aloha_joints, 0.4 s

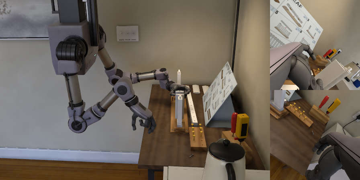R joints -3 3 138 0 -106 0, 370 -286 156, -13 -5 -99, 99 0 -13, 54, tips 15 12 124, 24 81 126, 5 81 125, -11 40 66, -27 38 59. L joints 13 17 86 95 -58 7, 555 150 143, -5 -99 -13, -100 5 -4, 35, tips 16 -12 113, 24 -81 115, 5 -44 74, -11 -40 66, -27 -38 59. Torso joints 523. Base. Camera 503 -1520 853, -12 92 -37, 99 12 -3
[0.221, 0.294, 1.506, 1.660, -1.016, 0.129, 0.36, 0.016, -0.012, 0.113, 0.024, -0.081, 0.115, 0.005, -0.044, 0.074, -0.011, -0.040, 0.066, -0.027, -0.038, 0.059, -0.046, 0.044, 2.416, -0.008, -1.855, -0.007, 0.56, 0.015, 0.012, 0.124, 0.024, 0.081, 0.126, 0.005, 0.081, 0.125, -0.011, 0.040, 0.066, -0.027, 0.038, 0.059, 0.523, 0.000, 0.000, 0.000]

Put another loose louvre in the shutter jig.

[0.209, 0.316, 1.778, 1.138, -0.966, 0.276, 0.36, 0.016, -0.012, 0.113, 0.024, -0.080, 0.115, 0.005, -0.043, 0.073, -0.012, -0.041, 0.066, -0.027, -0.038, 0.060, -0.046, 0.045, 2.416, -0.008, -1.855, -0.007, 0.56, 0.015, 0.012, 0.124, 0.024, 0.082, 0.126, 0.005, 0.082, 0.125, -0.011, 0.040, 0.066, -0.027, 0.038, 0.059, 0.523, 0.000, 0.000, 0.000]
